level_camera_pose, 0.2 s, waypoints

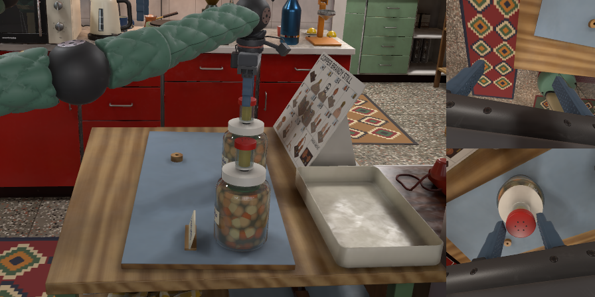R 76 417 1420, 0 100 -1, -14 -1 -99, 50. L -237 285 1848, 0 100 0, 0 0 -100, 110. Camera 661, 1 36 93, 100 -4 0
R519604605500600499486499401050 L441571712500600500500500400110

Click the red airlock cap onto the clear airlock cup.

R519604605500600500486500401070
